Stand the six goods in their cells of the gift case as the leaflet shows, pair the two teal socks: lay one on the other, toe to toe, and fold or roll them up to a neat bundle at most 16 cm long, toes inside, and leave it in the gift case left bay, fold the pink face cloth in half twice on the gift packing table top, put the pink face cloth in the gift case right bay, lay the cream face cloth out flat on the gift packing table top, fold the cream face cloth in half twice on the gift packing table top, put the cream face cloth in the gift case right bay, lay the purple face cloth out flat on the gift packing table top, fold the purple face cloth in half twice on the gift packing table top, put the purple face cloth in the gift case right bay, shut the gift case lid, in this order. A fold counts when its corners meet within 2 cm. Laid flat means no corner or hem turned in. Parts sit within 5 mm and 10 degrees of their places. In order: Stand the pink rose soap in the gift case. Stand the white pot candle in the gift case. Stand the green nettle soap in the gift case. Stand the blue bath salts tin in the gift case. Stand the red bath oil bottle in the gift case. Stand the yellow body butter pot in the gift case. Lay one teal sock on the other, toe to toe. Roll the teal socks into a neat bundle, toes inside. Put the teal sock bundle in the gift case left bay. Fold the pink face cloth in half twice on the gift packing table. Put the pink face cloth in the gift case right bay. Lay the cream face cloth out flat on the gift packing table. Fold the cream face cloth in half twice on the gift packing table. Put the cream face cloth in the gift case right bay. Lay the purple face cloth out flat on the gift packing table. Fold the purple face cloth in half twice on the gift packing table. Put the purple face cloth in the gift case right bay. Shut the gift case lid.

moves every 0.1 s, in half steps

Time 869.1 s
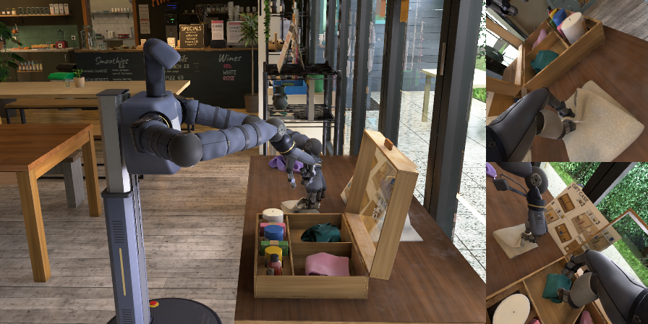C517 R544633625500600500588500547026t515526624i524567626m506567625r490540566l478539560e462586561 L560675680500599512500488599003t515466626i524449626m508447626r490460558l479460552e506614750

L497472497510502500500
L493470496512504501500r499499499l500499499
L493474492514506501500m497511495
L493484492515508499500r499499499
L494496489511508498500r500498499
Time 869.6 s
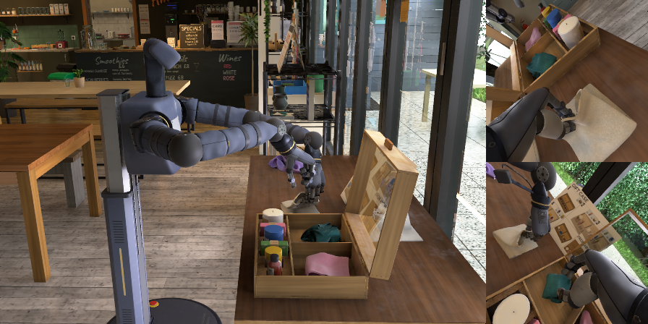C517 R544633625500600500588500547026t515526624i524567626m506567625r490540566l478539560e462586561 L559669679501597524505476597003t515467626i523449626m506448626r490458556l478459551e507608746

L494508489506506499500m499511494
L496518491
L497522495498500502500
L498516500
hold
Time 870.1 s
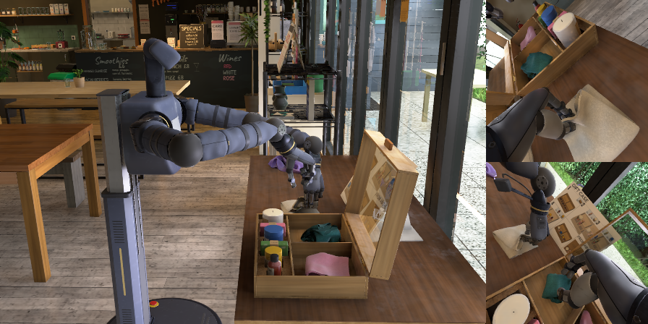C517 R544633625500600500588500547026t515526624i524567626m506567625r490540566l478539560e462586561 L558673677501597524507476597003t515467626i523449626m506448626r490457556l478459551e507609743

hold
hold
L500502498496500499500
L501506496492498500500
L500508498490496500500
L502508500488494499500
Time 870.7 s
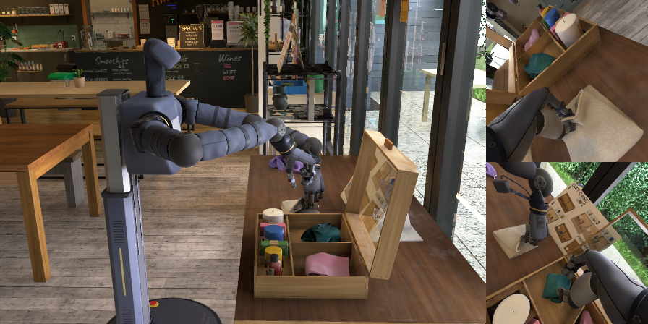C517 R544633625500600500588500547026t515526624i524567626m506567625r490540566l478539560e462586561 L558674677501598518505482598003t515467626i523449626m506448626r490457556l478459551e506611745

L500506502492496500500
L500502502
hold
hold
hold
hold
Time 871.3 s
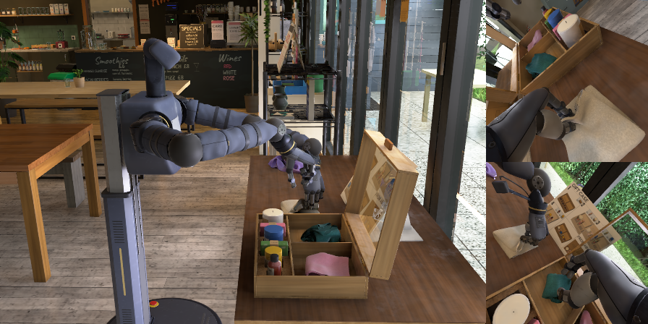C517 R544633625500600500588500547026t515526624i524567626m506567625r490540566l478539560e462586561 L558675677500599516504484599003t515467626i523449626m506448626r490457556l478459551e506612747

L500500498t502476492i498509497m500507496r500500501
L502500498t501494497i501494500m501492499r500502503l500501501
L502500498498500500500t500515499i501476501m501479500r500501505l501502506
Lt500523499i501473500m500476500r500502505l500502505
L500500502498500502500t500526499i499477499m499476500r500501504
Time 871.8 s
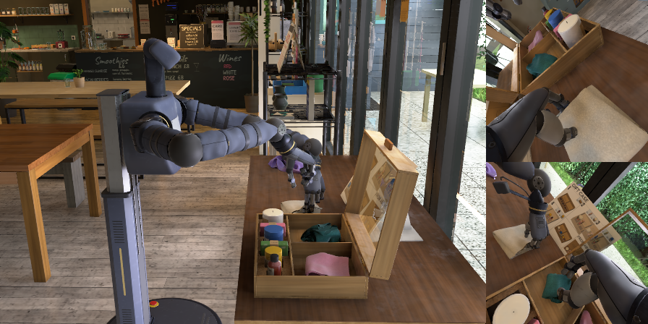C517 R544633625500600500588500547026t515526624i524567626m506567625r490540566l478539560e462586561 L559675676501599515504485599040t515481625i525426627m507426626r490459561l478461556e506613747

L500498502t500514499i499487498m500487499r500500502l500500502
L500498500498500500500t500504499r500500502
L501498496t500499500r500500502l501500502
L499500496498500500500r500500502
L499500494m500501500r500500502l500500502
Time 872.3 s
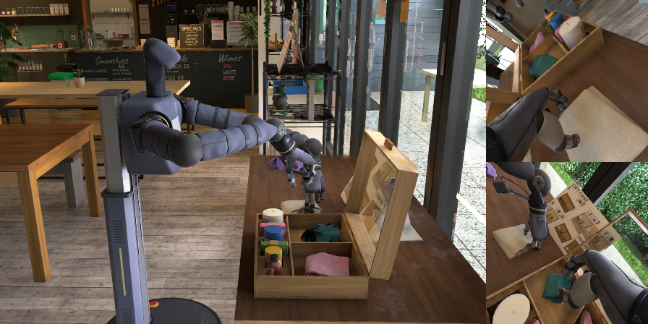C517 R544633625500600500588500547026t515526624i524567626m506567625r490540566l478539560e462586561 L559675676500599513504487599057t515489624i524417625m507417625r490459564l479461558e506613747

L499500496498500500500
L499500494496500499500l500500501
L499500494r500501501
L499498494498500502500
L499498494
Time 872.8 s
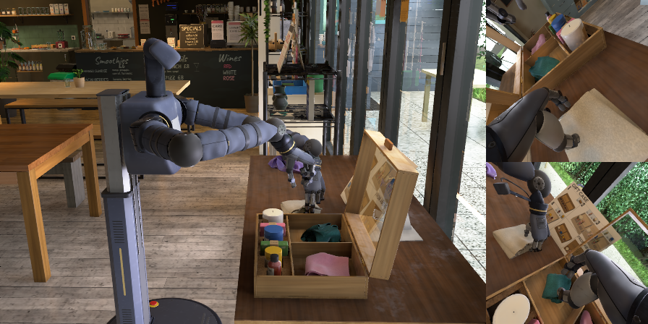C517 R544633625500600500588500547026t515526624i524567626m506567625r490540566l478539560e462586561 L558675674500599511504489599056t515489624i524417625m507418625r490460566l478461559e506614746

L499498494498500500500
L499498494
L499498496498500500500
L499500494
L499498494498500500500
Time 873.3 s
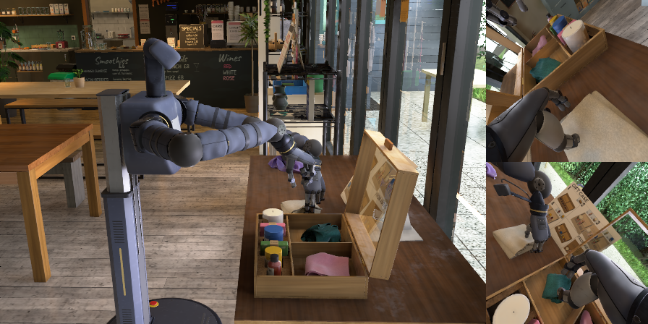C517 R544633625500600500588500547026t515526624i524567626m506567625r490540566l478539560e462586561 L558674672500600510504490599056t515489624i524417625m507418625r490460566l478461559e506614745

L501492496
L500484500
L500472502e505480507
L500464502
L500460500
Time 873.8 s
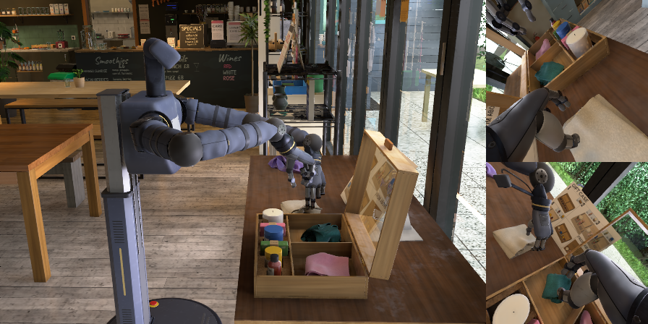C517 R544633625500600500588500547026t515526624i524567626m506567625r490540566l478539560e462585561 L558668672501600509504491600056t515489624i524417625m507418625r490460566l478461559e506611746

L500460500
L500474500
hold
hold
hold
L496496511496498501500t500495500i500505500m500505500
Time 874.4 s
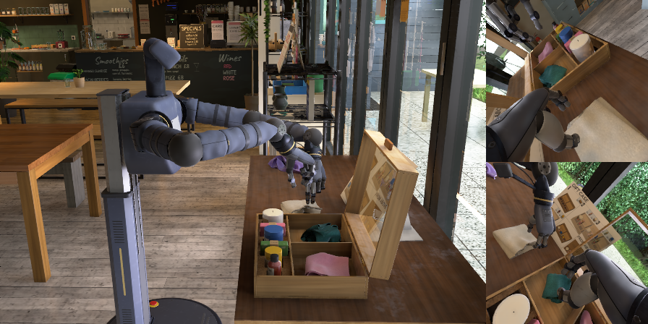C517 R544633625500600500588500547026t515526624i524567626m506567625r490540566l478539560e462586561 L558663672500600509503491600056t515489624i524417625m507418625r490460566l478461559e507608747

L490492527492496500500
L486490544486492499500t500495500i500505500
L482488555482490500500t500495500i500502500e484510593
L481488559482488500500t500499500
L480486553484490501500t500495500i500503500m500503500r500500499
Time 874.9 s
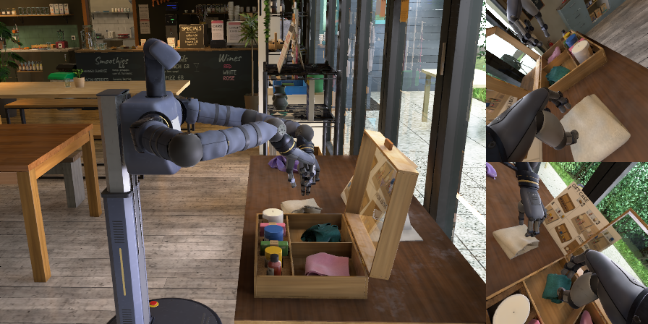C517 R544633625500600500588500547026t515526624i524567626m506567625r490540566l478539560e462586561 L555661683501600496496504600045t515482624i524423625m507423625r490460566l478461559e504610767

L485490540487492501500t500501500i500501500m500500501r500499500
L491496525492494500500
L496498511i500499500m500499500
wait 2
Lr500501500
hold
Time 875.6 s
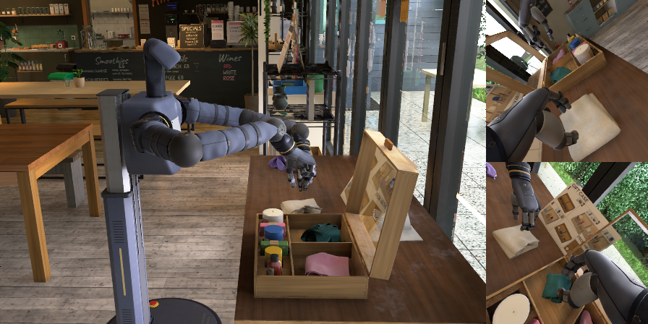C517 R544633625500600500588500547026t515526624i524567626m506567625r490540566l478539560e462586561 L552659689501599490491511599045t515483624i524424625m507423625r490459566l478461559e500612777

R499502506t500495500i500505500m500505500 L501498506
R499506516500502498500 L501494515
R498512530500504498500i500505500 L502490529500502500500
R497516544500506498500 L501486543
R496522558501508496500 L502482558500502500500
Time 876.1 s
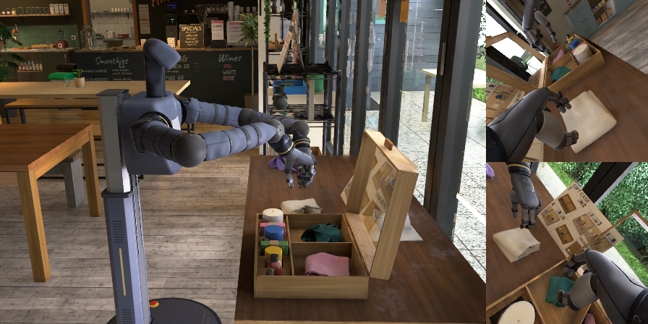C517 R544635629501600501589499545036t515522624i524572626m506572625r490540566l478539560e464586563 L553658693501599490492510599045t515483624i524424625m507423625r490460566l478461559e498612780

R493528570503510495500 L502480568500504500500e481486541
R494530574503512495500 L502480568
R494530574503512495500 L502482558
R495536572501510494500 L501486543500502502500
R497542569501510494500e548516543 L500490527
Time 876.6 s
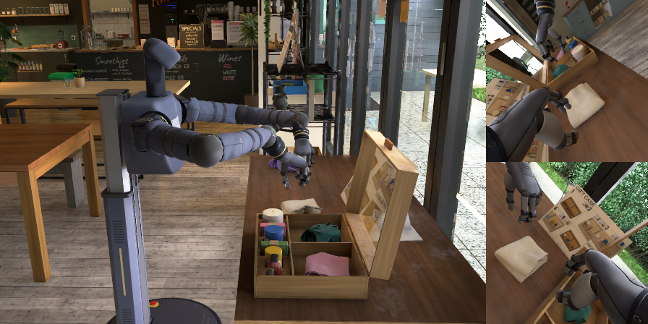C517 R542644650506600502593493535036t515521624i524573626m506572625r490540566l478539560e476589571 L553652711501599489495511599045t515483624i524424625m507423625r490460566l478461559e494609789

R498548567503512495500 L501494515e496494507
R497550563504512493500 L501498506
R497552561502512492500
R495558560502512492500
R498558555502510492500
